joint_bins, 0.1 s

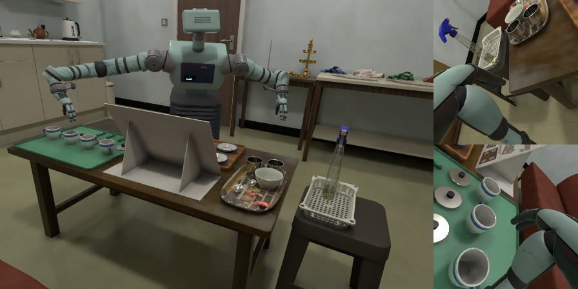R joints 7 78 26 73 135 -84 -40, 499 -591 135, 1 1 -100, 79 62 1, 81, tips 13 -22 98, 18 100 97, 3 100 98. L joints -9 63 40 134 84 -83 48, 450 419 165, 0 0 -100, -100 0 0, 81, tips 13 11 103, 18 -89 104, 3 -89 105. Torso joints 19. Base. Camera 1735 -55 497, -93 11 -36, 10 99 6

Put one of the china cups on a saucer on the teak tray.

131 125 125 126 125 129 125 255 128 128 128 128 128 128 128 128 128 128 128 128 128 128 128 128 255 128 128 128 128 128 128 128 128 128 128 128 128 128
